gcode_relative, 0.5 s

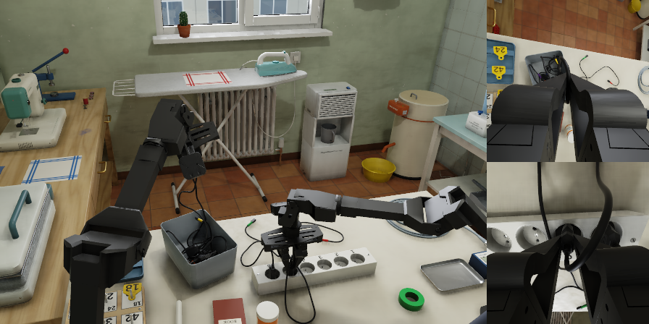R 393 -21 56, -1 -1 -100, 7 100 -1, 13. L 538 186 323, 45 -26 -85, -7 -96 26, 0. Camera -299 346 789, 83 -28 -48, -32 -95 1

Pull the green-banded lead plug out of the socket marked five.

T1 G91 G1 X0.0 Y0.0 Z0.0 A0.0 B0.0 C0.0 S2.8
T2 G91 G1 X-4.2 Y2.8 Z-113.2 A5.1 B23.5 C41.6 S0.0
